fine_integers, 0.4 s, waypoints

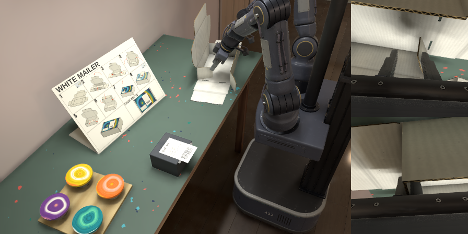R 451 -186 18, 44 9 -89, -20 98 0, 3. L 421 6 71, 49 -2 -87, -17 98 -12, 44. Base. Camera -63 1113 872, 41 -61 -68, -87 -48 -9
45103,-18619,1800,-2679,26658,636,254,42069,600,7107,-2639,26226,-949,4361,0,0,0

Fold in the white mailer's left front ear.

45081,-18780,843,-2705,26597,679,0,34665,2090,10492,-3000,27804,-426,2958,4,4,0
